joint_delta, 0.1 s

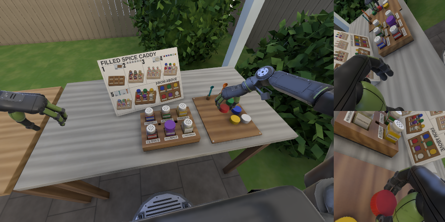R joints 79 67 -95 71 129 -63 -79, 486 -404 64, -1 0 -100, 36 93 0, 43, tips 15 15 124, 24 74 125, 6 73 125, -10 40 65, -21 39 58. L joints 75 76 -64 98 120 -82 -58, 412 331 212, -1 0 -100, -17 99 0, 61, tips 15 -9 125, 24 -85 126, 6 -85 125, -10 -40 66, -21 -39 60. Torso joints 455. Base. Head -11 50. Camera 98 -15 572, 63 -12 -77, -19 -98 0

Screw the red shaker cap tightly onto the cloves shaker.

R528472518539480420474485t501510499i500496500m500495499r500500497l501501498 L500499500499500500500501t500500500i500500500m500499500r500500500l500500500 B500500500 E501500
